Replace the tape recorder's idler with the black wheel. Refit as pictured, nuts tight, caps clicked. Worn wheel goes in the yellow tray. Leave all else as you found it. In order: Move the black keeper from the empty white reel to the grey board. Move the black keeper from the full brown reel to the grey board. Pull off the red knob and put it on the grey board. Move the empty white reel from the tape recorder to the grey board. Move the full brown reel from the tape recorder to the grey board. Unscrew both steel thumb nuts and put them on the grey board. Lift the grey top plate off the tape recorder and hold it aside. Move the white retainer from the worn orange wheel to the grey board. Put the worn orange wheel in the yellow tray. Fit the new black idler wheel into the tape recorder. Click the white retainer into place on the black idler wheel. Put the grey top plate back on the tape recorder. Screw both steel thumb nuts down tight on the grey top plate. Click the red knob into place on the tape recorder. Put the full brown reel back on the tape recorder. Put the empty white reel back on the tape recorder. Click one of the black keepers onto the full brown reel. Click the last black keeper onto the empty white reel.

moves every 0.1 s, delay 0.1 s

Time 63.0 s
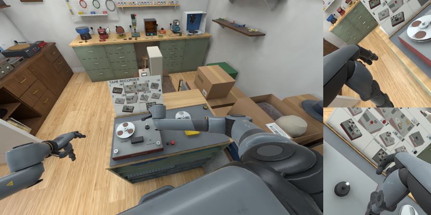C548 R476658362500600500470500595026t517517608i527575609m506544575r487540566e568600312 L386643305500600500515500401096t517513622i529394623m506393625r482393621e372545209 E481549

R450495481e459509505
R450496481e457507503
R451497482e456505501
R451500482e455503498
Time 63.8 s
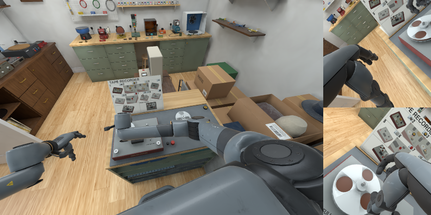C548 R436659347500600500470500595026t517517608i527575609m506544575r487540566e533603310 L386644305500600500515500401096t517513622i529394623m506393625r482393621e373545209 E481549

hold
hold
hold
R501507500
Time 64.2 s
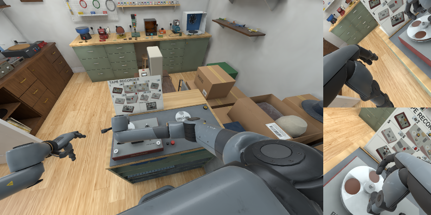C548 R434660346500600500469500595026t517517608i527575609m506544575r487540566e532604310 L386643305500600500515500401096t517513622i529394623m506393625r482393621e372545209 E481549

R501513501
R500514500
R500512500
R501511500
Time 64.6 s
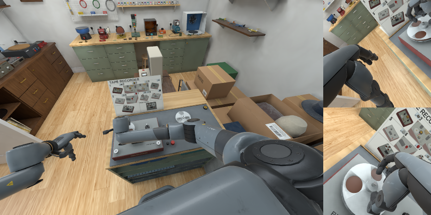C548 R435666346500600500469500595026t517517608i527575609m506544575r487540566e532605308 L386644305500600500515500401096t517513622i529394623m506393625r482393621e373545209 E481549

R501509500
R500505500
hold
R500501500
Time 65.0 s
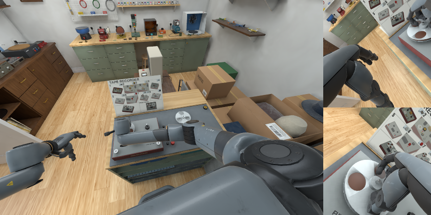C548 R435669346499600500469500595026t517517608i527575609m506544575r487540566e531606308 L386644305500600500515500401096t517513622i529394623m506393625r482393621e372545209 E481549

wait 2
Rt500503500i500497500 Lt500497501i500503501m500503500r500503500
Rt500505500i500495500 Lt500492502i499508501m500509500r501509500
Lt500489501i499511501m500512500r501512500
Ri500495500 Lt500489501i499512500m500512500r501512500
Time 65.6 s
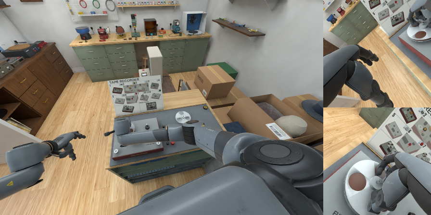C548 R435669346499600500469500595020t517521608i526571609m506544575r487540566e531606308 L386644305500600500515500401088t517506624i528402625m506401625r483401621e372545209 E481549

Rt500502500i500495500 Lt500488500i499511500m500512500r501512500
Rt500502500i500495500 Lt500489500i499512500m500512500r501512500
Rt500502500i500495500 Lt500489500i499512500m500512500r501512500
Rt500503500i500495500 Lt500489500i499512500m500512500r501512500
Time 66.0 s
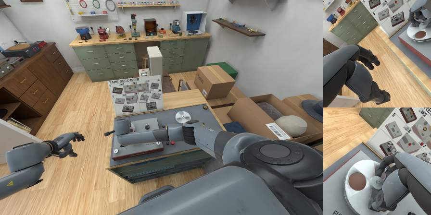C548 R435669347499600500469500595015t517523608i526566609m506544575r487540566e531606308 L386644305500600500515500401059t517492624i527417625m506416625r484416621e372545209 E481549

Rt500504500i500501500 Lt500490500i499511500m500512500r501511500
Rt500502499i500498499 Lt500490500i500505500m500505500r500505500
Rt501507497i500492496m500500497r500501498 Lt500502500i500501500r500504500
R500500500t501512495i499486493r500500497 Lt500496499i500504499m500502499
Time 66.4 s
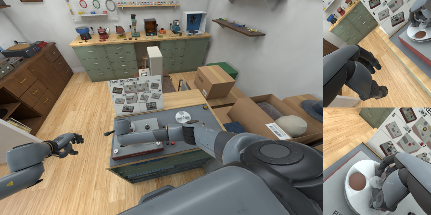C548 R435669347499600500470500595013t517525607i526565609m506544575r487540566e531606308 L386644305500600500515500401040t517482624i526426625m506425625r485425621e372545209 E481549

Rt502514495i499486493m500500497 Lt500499500i500502500m500503500
R500498500t502513496i499486494m500500497r500500497 Lt500496500i500502500m500501500
R500493500t501508497i499490496m500500497r500500497 Lt501487498i499507499m500504499
R500488500t501506498i499492497m500500497 Lt500497500i500501500m500501500
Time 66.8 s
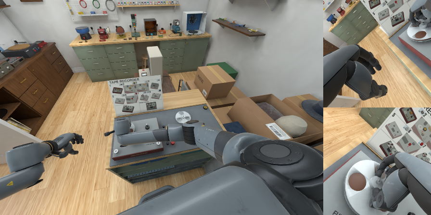C548 R435668346500600500470500595012t517526608i526565609m506544570r487540562e532605308 L386644305500600500515500401034t517479623i526429624m506427624r485427621e373545209 E481549

R500485500m500500497r500500497 Lt499500500i500499500
R500484500m500500497 Lt499505501m500499501
R500483500t501507497i499490495m500500497r500501497e503495506
R501484500t501509496i499489494m500500497e503494507 Li500499500
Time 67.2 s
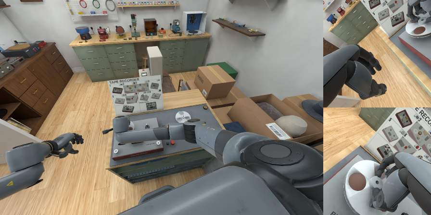C548 R435661347499600500469500595012t517526608i526565610m506544567r487540559e533604310 L386643305500600500515500401034t517478624i526428624m506428625r485427621e372545209 E481549

R505483502t502510496i499487493m500500497r500501498
R512481506t502512495i499486492m500501498r500501499
R525482513t502513495i499485492r500501499
R536485519t502514494i499484491m500501499r500501499
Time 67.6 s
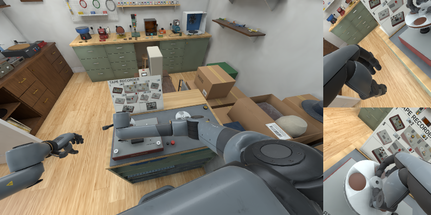C548 R441653350499600500469500595012t517526608i526565610m506545564r487542557e539602313 L386644305500600500515500401035t517479624i526428624m506428625r485427621e373545209 E481549

R543489523
R545493524e540492505
R545498524e540491503
R545500524e538492500
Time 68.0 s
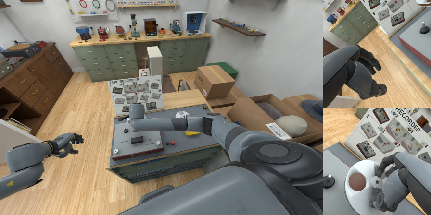C548 R460650360499600500469499595012t517526608i526565610m506545563r486542556e556600315 L386644305500600500515500401035t517479624i526428624m506428625r485427621e372545208 E481549

R545504523e536492497
R545506523e533491496
R544510523e530491495
R543513523 L502501500500501500500
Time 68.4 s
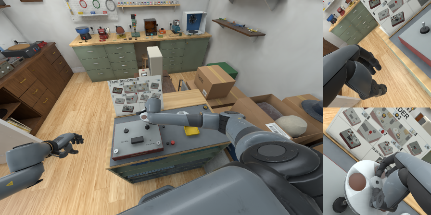C548 R479653371499600500469500595012t517526608i526565610m506545563r486542556e571596313 L386644305500600500515500401035t517479624i526428624m506428625r485427621e372545209 E481549

R542517523 L511504501500508500500
R541521522 L521509501500517500500
R538526520 L533515502500527500500
R534532518 L542519503500534500500
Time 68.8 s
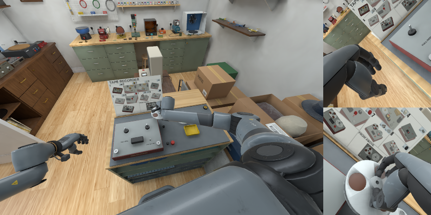C548 R497663381500600500469500595012t517526608i526565610m506545563r486542556e580595310 L395648306500600500490500400035t517479624i526428624m506428625r485427621e372547212 E481549

R528538515e501506495 L547520504500537500500
R520541511e495509496 L548520504500538500500
R511536506 L547520504500537500500
R505529502 L542519504500535500500
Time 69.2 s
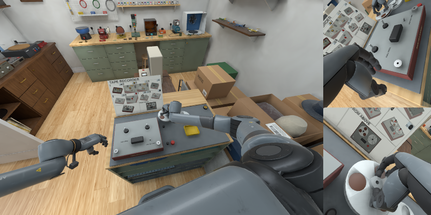C548 R506679386500600500469500595012t517526608i526565610m506545563r486542556e578598308 L416657308500600500438500422035t517479624i526428624m506428625r485427621e372547232 E481549

R501520500 L532515502500528500500
R500512499 L522510501500519500500e516492542
L512505499499510500500e508498520
Le502500505
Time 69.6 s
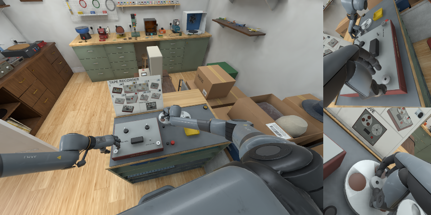C548 R506686386499600500469500595012t517526608i526565609m506545563r486542556e575601307 L427662309500600500417500445035t517479624i526428624m506428625r485427621e377544251 E481549

R499501499 L499500498500500500500
L500500500
L501500501
Rt502508497i499491495
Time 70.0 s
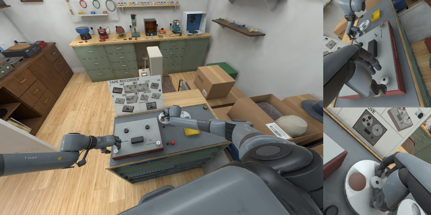C548 R507685387499600500469499595013t517526608i526565609m506545563r486542556e575601307 L427662309500600500417500445035t517479624i526428624m506428625r485427621e377544251 E481549

Rt500501500i500499500
R500500500t500499500i500501500
Rt500498500i500502500
Rt500497500i500502500
Rt500497500i500503500
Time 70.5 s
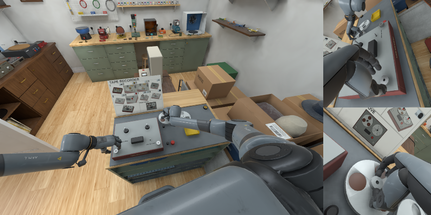C548 R507685386499600500469500595015t516525608i526566609m506545563r486542556e575601307 L427662309500600500417500445035t517479624i526428624m506428625r485427621e377544251 E481549

Rt500492501i501508500m500499504r500499503
Rt501493500i501509500m500500506r500499505
R500497500i501508500m500500506r500500506 L500500500500505500500
R500490499t501497499i500502499m500500506r500499506 L500500500500515500500
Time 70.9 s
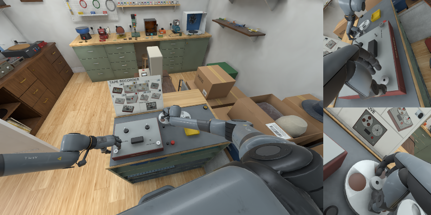C548 R506685387499600500469500595026t517518608i526574609m506545568r487541560e575601307 L427662309500600500416500445035t517479624i526428624m506428625r485427621e378543252 E481549

R499482495500501500500t500501500i500499500m500500505r500499505 L500500501500525500500
R497478485500503500500t500502500i500498500m500499505r500499504 L501500502500535500500e521494532
R495477473500506500500i500498500 L500500500499542500500e519505528
R491478463500508500500t500502500 L499501497499545500500e517511524
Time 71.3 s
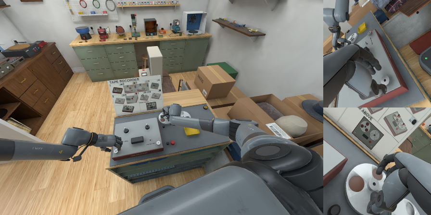C548 R505677381499600501473499596025t517518608i526574609m506544574r487541566e581599304 L427662309500600501401500486035t517479624i526428624m506428625r485427621e386541265 E481549

R488482455500509500500 L499501498499546500500e513517518
R488485453500510500500 L499501499499546501500e511523515
R489487453499510500500 L500501500499547501500e510526513
R489490452499510500500 L500502500499547500500e511527512
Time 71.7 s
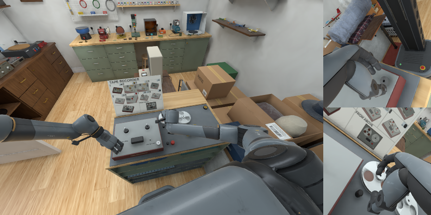C548 R501669362499600501487499599023t517519608i526573609m506544575r487541566e586602298 L427662309500600501416500554035t517479624i526428624m506428625r485427621e391549272 E481549

R488492451499510499500e497513486 L499502501499546500500e516519515
R487493450499510499500e493515485 L500501500499546501500e520511517
R488494451500510500500e490516484 L501500500500546501500
R488497452500510500500e488518483 L501501501500545500500e521500516
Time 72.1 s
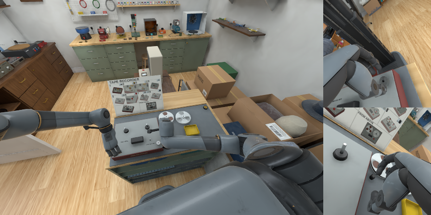C548 R497666341499600501502499600023t517519608i526573609m506544575r487541566e584609291 L427663309500600500471500596035t517479624i526428624m506428625r485427621e399554279 E481549

R490499458500509500500e487517484 L501500501499541500500
R492503468499507500500e489513487 L501500500499532501500
R494505480499504499500 L500500500500522501500
R497503491 L500500501500510500500
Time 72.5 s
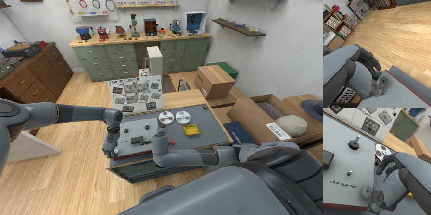C548 R493666325499600500514500599023t517519608i526573609m506544575r487541566e579614285 L427663309500600500525500597035t517479624i526428624m506428625r485427621e405552284 E481549

hold
R500501500500500500500
hold
L501500499
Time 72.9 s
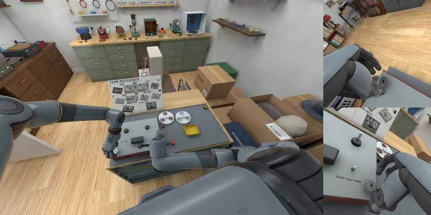C548 R493667324500600501515500599023t517519608i526573609m506544575r487541566e579615285 L427663309500600500530500595035t517479624i526428624m506428625r485427621e406552284 E481549

R500503500 L501503499
R500511500 L502511500
R499516500 L503517500500500499500
R499516500 L502517500
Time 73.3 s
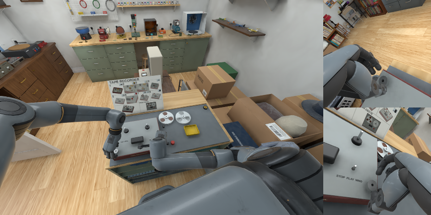C548 R493670324500600500515500599023t517519608i526573609m506544575r487541566e578615284 L428666309500600500530500595035t517479624i526428624m506428625r485427621e407556285 E481549

R500512500 L500513500
R500506500
R501502500 L500501500
hold
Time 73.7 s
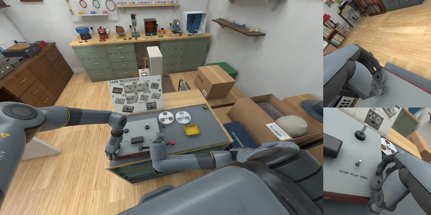C548 R493674324500600500515500599023t517519608i526573609m506544575r487541566e578616284 L428670309501600500530500595035t517479624i526428624m506428625r485427621e407558285 E481549

R500500500
Rt500504500i500496500 Lt500495500i500504500m500505500r500505500
Ri500495500
R500500500500499500500 L500500500500499500500t500495500i500504500m500505500r500505500
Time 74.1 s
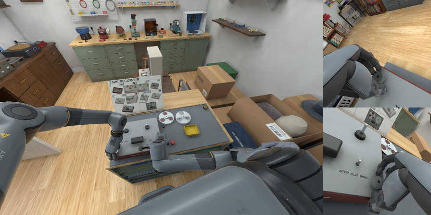C548 R493674324500600500515500599019t517522608i526571609m506544575r487541566e578616284 L428670309501600500530500595029t517477624i526430624m506431625r485431621e407558285 E481549

Rt500503500i500495500 L500500499500498500500t500495500i500504500m500505500r500505500
R500500500500499500500i500495500 Lt500495500i500504500m500505500r500505500
R500500500500498500500t500502500i500495500 L499501500500499500500i500504500m500505500r500505500
Rt500502500i500495500 L499501500500499500500t500499500i500504500m500505500r500505500
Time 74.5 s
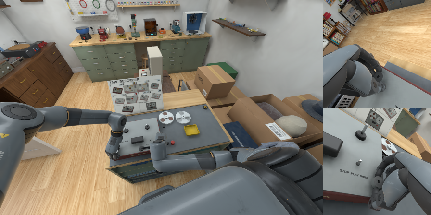C548 R493674324500600500512500599013t518525608i526565609m506544575r487541566e579615284 L428670309501600500528500596020t516472624i525434625m506437625r486436621e407558284 E481549

R500500500500499500500t500503500i500498500 L500501500500499500500t501499500i500501500m500501500r500505500
R500500500500499500500t500504500i500501500 L500501500500498500500t501493498i500502499m500501499
R500500500500499500500t500501499i500497499 Lt501487496i500505498m500502498
R500500500500491500500t500504498i499494497m500500497r500500497 L499501501500491500500t502484495i499508498m500504498
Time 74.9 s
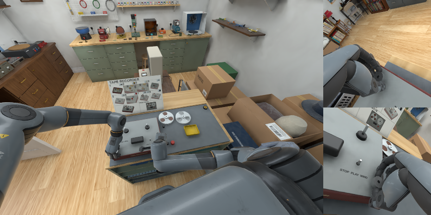C548 R493674324499600500511500599012t518526608i526565609m506544575r487541566e579615284 L428670309501600501526499597018t516471623i525435624m506438625r486441621e407559284 E481549

R500500502500472500500t500507497i499490496e523478517 L500500500500472500500
R499500502500455500500i499492496m500500497r500500497 L500500499500456500500t503487497
R499499502500447500500t501508497i500491496m500500497r500500497e533455528 L500500499500448500500
R499499501499444500500i499492497m500500497r500500497 L500500499500444500500
